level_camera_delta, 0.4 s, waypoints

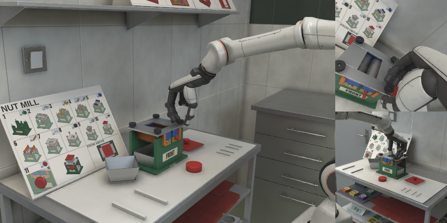R 55 359 1186, -4 100 3, -72 -5 69, 32, tips 21 40 176, 33 92 178, 9 93 178, -14 58 94, -30 56 84. Base. Camera 530, 0 27 96, 100 -2 0

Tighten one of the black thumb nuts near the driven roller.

R501493502500488500501t500500500i500500500m500500500r500499500l501499501 B500500500
